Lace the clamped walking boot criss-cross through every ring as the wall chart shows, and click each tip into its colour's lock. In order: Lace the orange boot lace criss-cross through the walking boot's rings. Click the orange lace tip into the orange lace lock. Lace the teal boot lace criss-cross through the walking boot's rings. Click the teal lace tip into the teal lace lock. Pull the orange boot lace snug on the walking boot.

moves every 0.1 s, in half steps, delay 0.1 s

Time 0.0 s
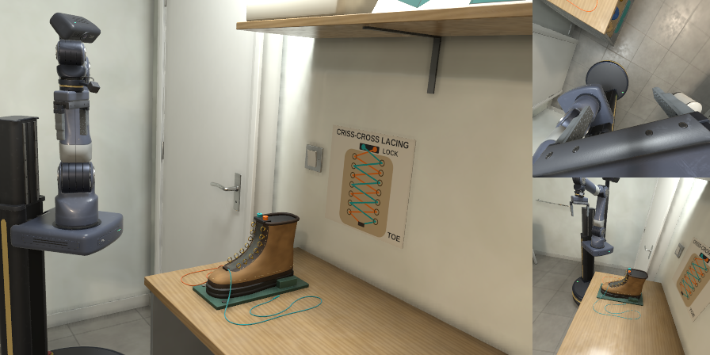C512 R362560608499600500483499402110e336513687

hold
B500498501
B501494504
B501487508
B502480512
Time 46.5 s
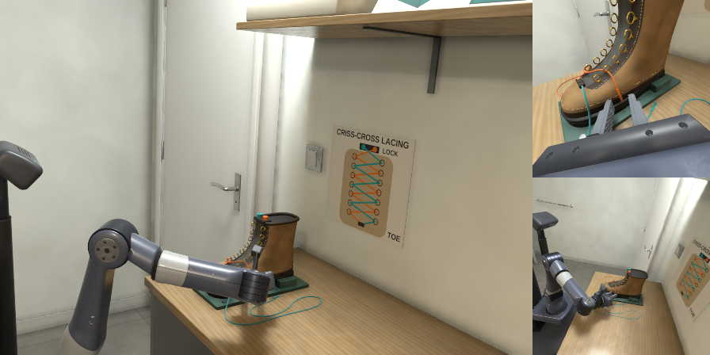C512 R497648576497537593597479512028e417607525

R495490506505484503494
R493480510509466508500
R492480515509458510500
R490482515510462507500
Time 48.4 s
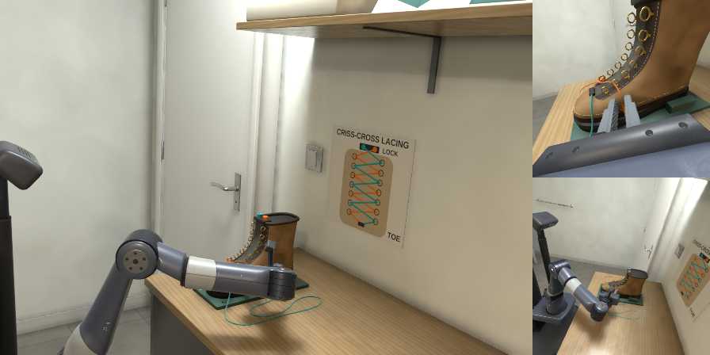C512 R495644580466529590590484540006e432613527

R499500502
hold
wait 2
R500494492499504502500
R503488480498510507500
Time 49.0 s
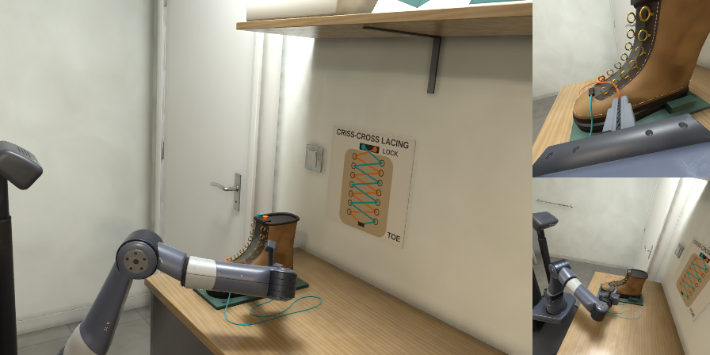C512 R495644580466529590591484539003e432612527

R505478467490522517500
R505468459484536530500
R502462456479548537500
R500460458480552539500
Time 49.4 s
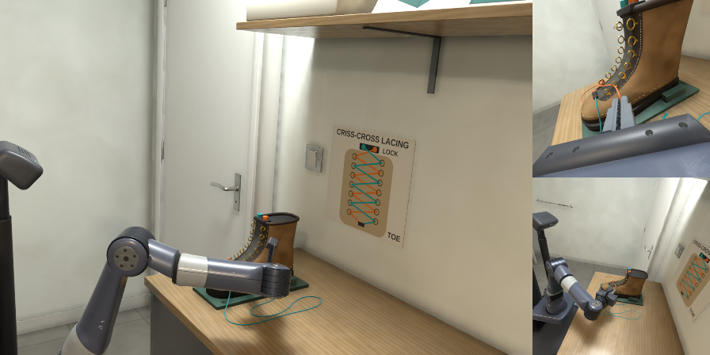C512 R496638573481532593598503520003e422608524

R501460466480554539500
R499462475482552540500
R497460484486554539500
R498460492488558539500
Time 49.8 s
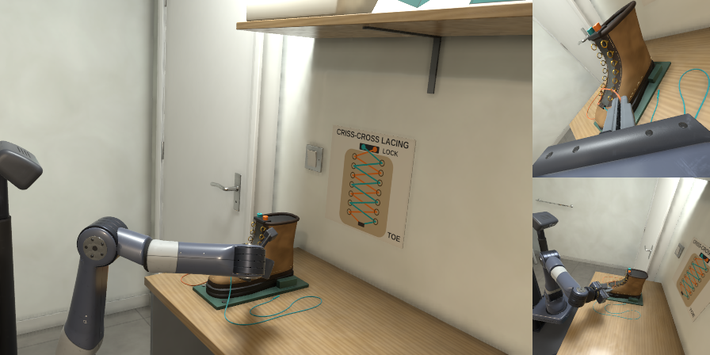C512 R496631567504542591594529482003e410605524

R496462501488558539500
R497464505490558538500
R496464507494560537500
R493466512495562535500
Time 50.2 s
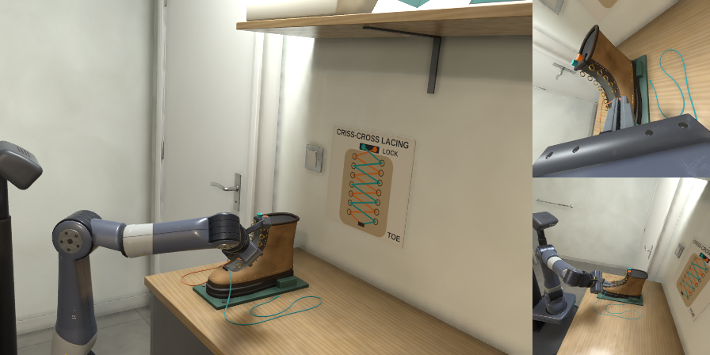C512 R496623566528554579565549443003e396602526

R490472517499562532500
R492476521500562529500
R493482519502550522500
R494488516503540516500
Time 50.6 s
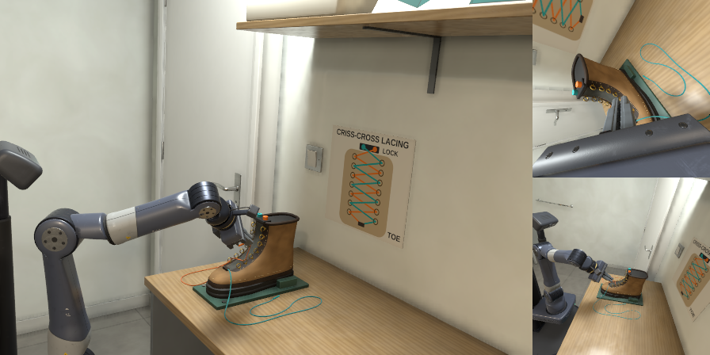C512 R494615570549565558514559421003e385602525

R493492512502534514500
R494492514502532514500
R494498514503532512500
R496506514503534512500
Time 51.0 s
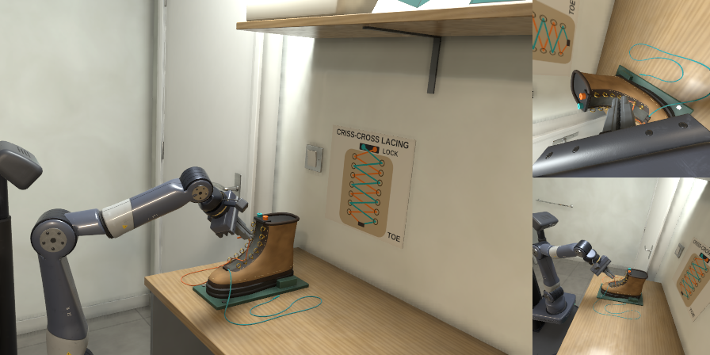C512 R493614573556569546490561421003e384602525

R494506516503534512500
R495510518503536512500
R492524523506548513500
R492540529506560513500
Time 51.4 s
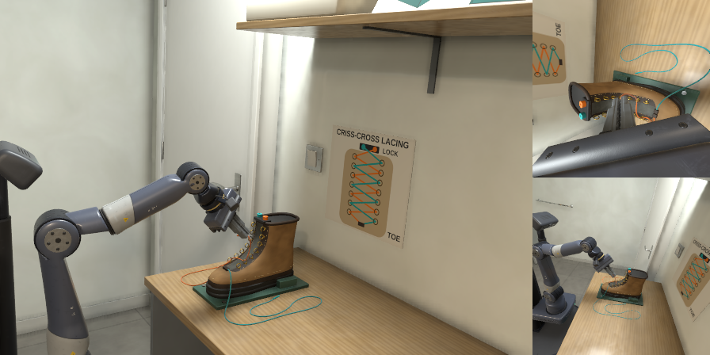C512 R491616577561573530461561431003e386602524

R493550533506560513500
R498550530507554510500
R502546522506542507500
R505540517504528505500
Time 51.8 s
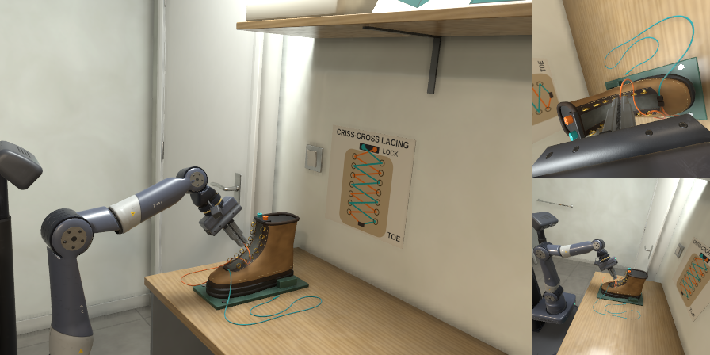C512 R490625583563577509434560454003e391602527

R508528512503514503500
R506514507
R504506501500500500500
R502502499
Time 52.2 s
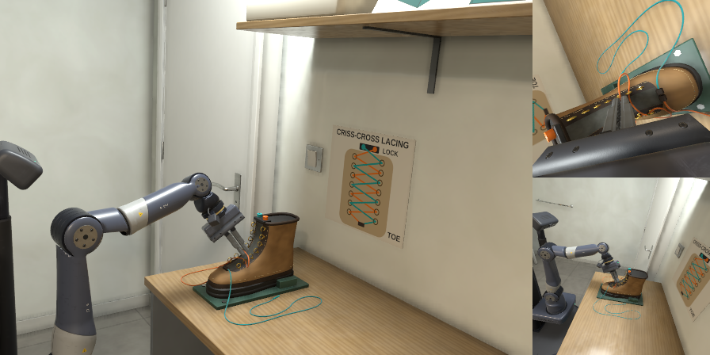C512 R492631587562578503427559464003e394602530

hold
hold
hold
R499500504500498500500
R499502511
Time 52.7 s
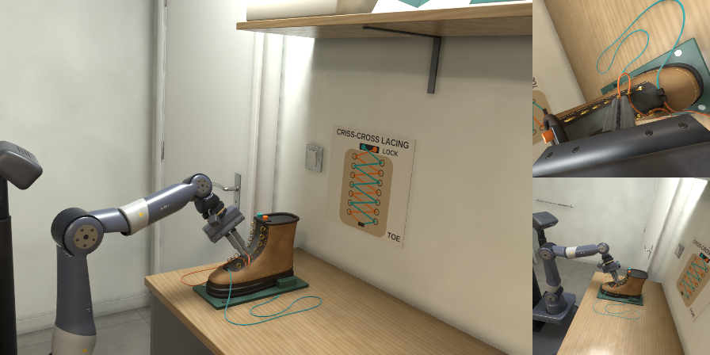C512 R492632587562578503428559464003e394602530

R499504513498498499500
R497502511497500497500
R495500510498502499500
R496502507498504499500
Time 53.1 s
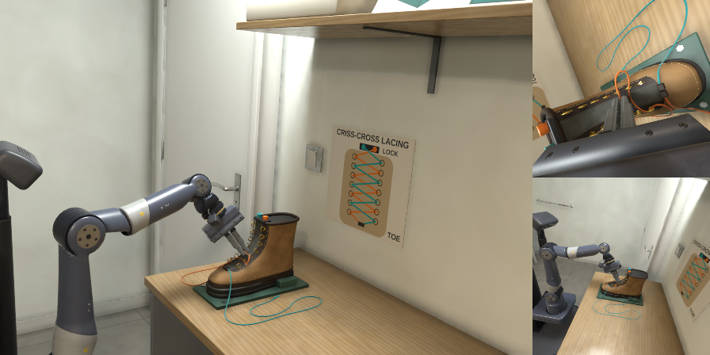C512 R491632590563578501428559463003e395603532

hold
hold
hold
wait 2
R501502504510488505500
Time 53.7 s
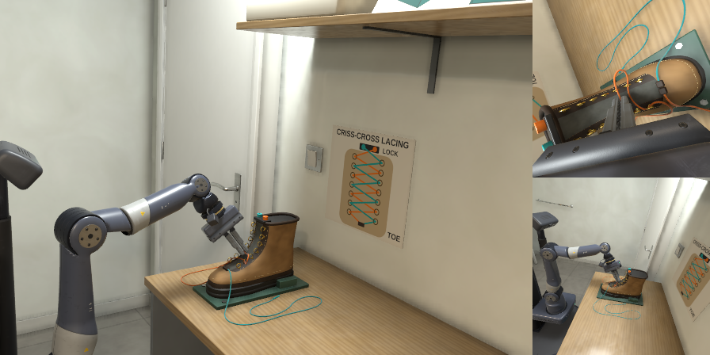C512 R491632590564577500428559463003e395603532

R501506510517476510500
R499504513517474510500
R498502513515476508500
R497502511507484504500
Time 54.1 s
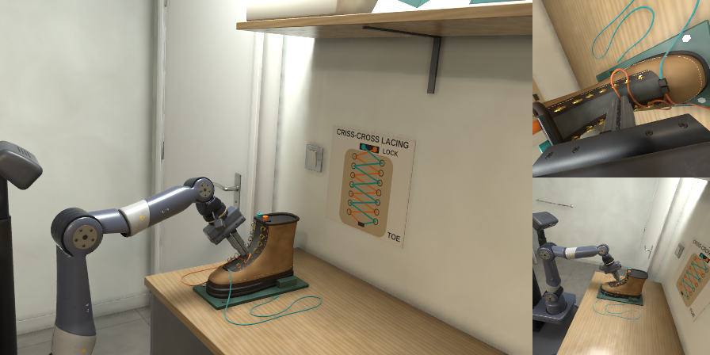C512 R491634593557580518431559458003e394602530

R498500507502492499510
R499500502
R499500498
hold
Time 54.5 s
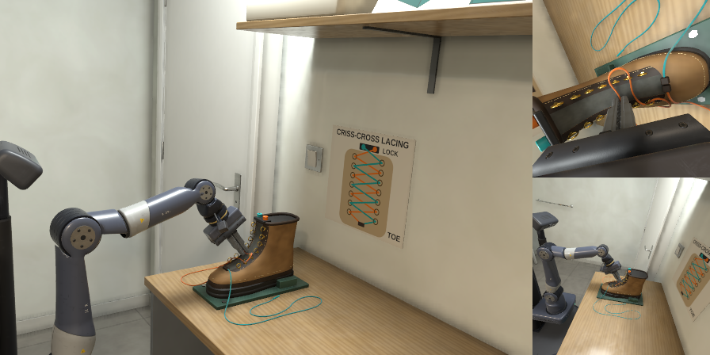C512 R491634594556580523433560455003e394602529

hold
hold
R499498498
R494490495
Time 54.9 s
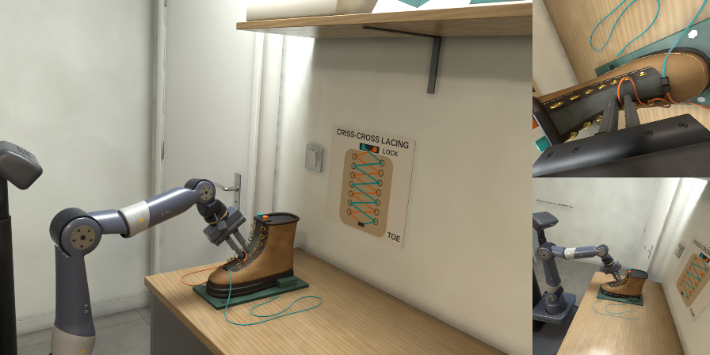C512 R491634594556580523433559455013e394602529

R486482496
R480480502498502501500
R476482509498502499507
R476490517495504497500
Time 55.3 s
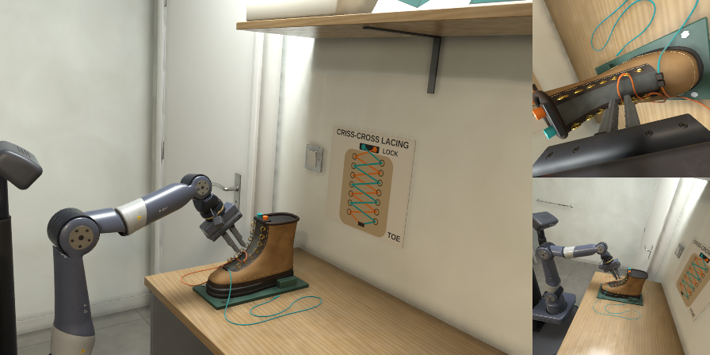C512 R488631594556580522433559455014e393602529

R479500521494504495500
R489504513
R497500503500502500500
hold
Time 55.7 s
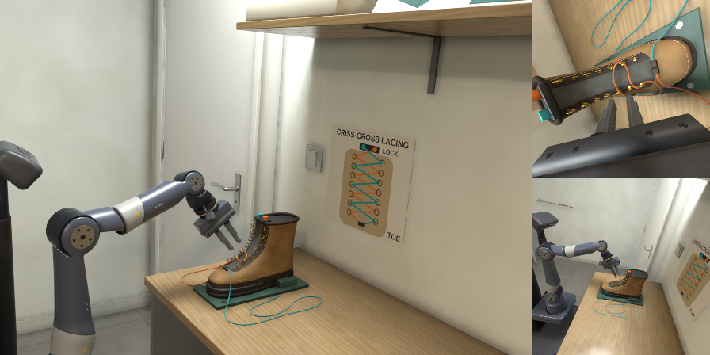C512 R484630598558579518433559455020e392602529

hold
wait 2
R500504500488500495508
R499508502474502491500
R498514507458504485500
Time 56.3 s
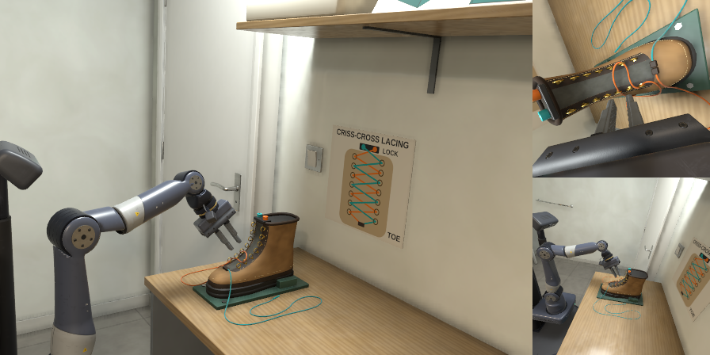C512 R484631598560579513434558452025e394602531

R498516509448504479500
R498518509444504479500
R500518506442506479500
R500520506442506479500
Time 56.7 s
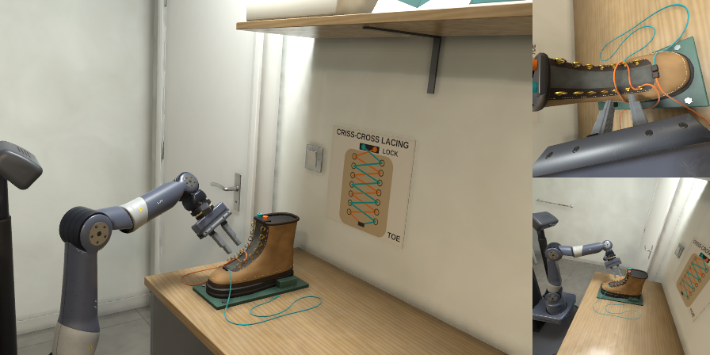C512 R484634600570569481439544434028e399604542

R502522508442506479500
R504524507443506477500
R504524505446504478500
R501518504456504484500
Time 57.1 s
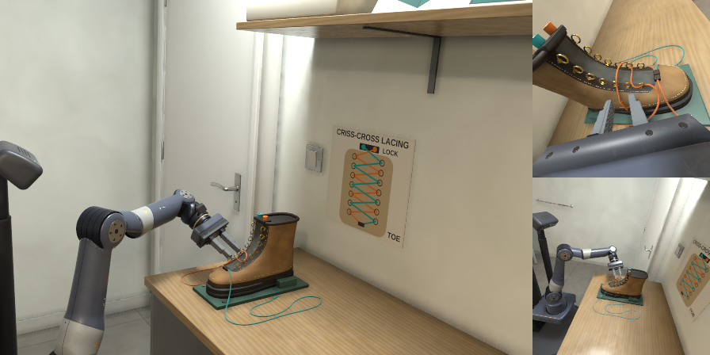C512 R484639602577546456441524423028e402607552

R501512504469504488500
R502506499484502494500
hold
hold
